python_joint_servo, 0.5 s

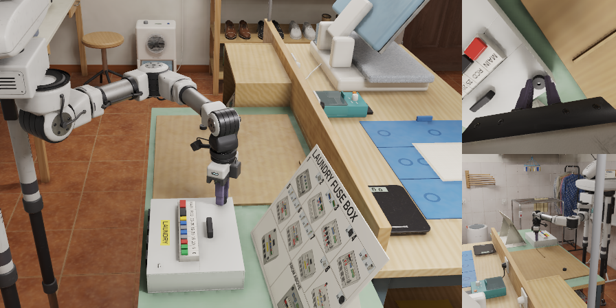R joints -50 90 88 116 89 92 139, 678 -64 75, 1 -1 -100, 43 90 0, 23. Torso joints 663. Base. Camera 555 -1221 881, 11 86 -50, 99 -10 4
arm.servo_j([-0.871, 1.566, 1.529, 2.027, 1.562, 1.599, 2.432])
arm.gripper.move(0.023)
torso.move(0.663)
base.move(0.000, 0.000, 0.000)

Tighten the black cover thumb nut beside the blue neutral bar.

arm.servo_j([-0.868, 1.570, 1.527, 2.031, 1.561, 1.607, 2.871])
arm.gripper.move(0.000)
torso.move(0.662)
